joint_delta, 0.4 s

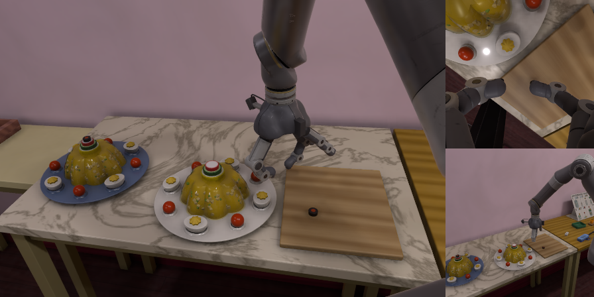R joints -29 30 -33 112 8 50 44, 559 10 123, 1 -3 -100, 30 -95 3, 32, tips 0 -31 157, 30 125 157, 0 24 160, -30 125 157. Torso joints 814. Base. Camera -33 277 592, 82 -19 -53, -27 -96 -7

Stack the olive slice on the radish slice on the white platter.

R530493506536518467469495t500504501i500499501m500499499r500499501 B500500500
